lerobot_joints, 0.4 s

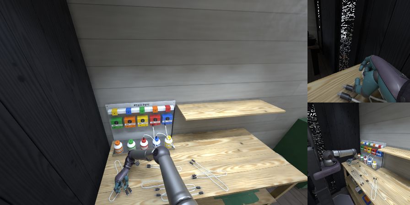R joints -8 98 42 47 4 85 -99, 398 318 42, -62 -2 -79, -50 78 38, 13, tips 17 27 106, 17 67 108, 6 43 74, -10 40 66, -21 39 59. Torso joints 835. Base. Camera 34 143 929, 87 -12 -47, -13 -99 0
{"j1.pos": -7.7, "j2.pos": 98.4, "j3.pos": 41.9, "j4.pos": 46.5, "j5.pos": 4.4, "j6.pos": 85.0, "j7.pos": -98.9, "grip.pos": 13, "thumb_x.pos": 17.2, "thumb_y.pos": 27.4, "thumb_z.pos": 106.2, "index_x.pos": 17.4, "index_y.pos": 66.6, "index_z.pos": 107.9, "middle_x.pos": 6.0, "middle_y.pos": 43.4, "middle_z.pos": 74.0, "ring_x.pos": -9.9, "ring_y.pos": 40.3, "ring_z.pos": 65.8, "little_x.pos": -21.3, "little_y.pos": 39.2, "little_z.pos": 59.4, "t1.pos": 835.0, "forward.pos": 0.0, "left.pos": 0.0, "turn_left.pos": 0.0}

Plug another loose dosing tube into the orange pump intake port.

{"j1.pos": -7.9, "j2.pos": 102.3, "j3.pos": 40.8, "j4.pos": 42.3, "j5.pos": 3.4, "j6.pos": 86.7, "j7.pos": -101.3, "grip.pos": 13, "thumb_x.pos": 17.1, "thumb_y.pos": 27.1, "thumb_z.pos": 106.9, "index_x.pos": 17.1, "index_y.pos": 66.1, "index_z.pos": 107.9, "middle_x.pos": 6.0, "middle_y.pos": 43.2, "middle_z.pos": 73.9, "ring_x.pos": -10.0, "ring_y.pos": 40.3, "ring_z.pos": 65.8, "little_x.pos": -21.4, "little_y.pos": 39.3, "little_z.pos": 59.2, "t1.pos": 835.0, "forward.pos": 0.0, "left.pos": 0.0, "turn_left.pos": 0.0}
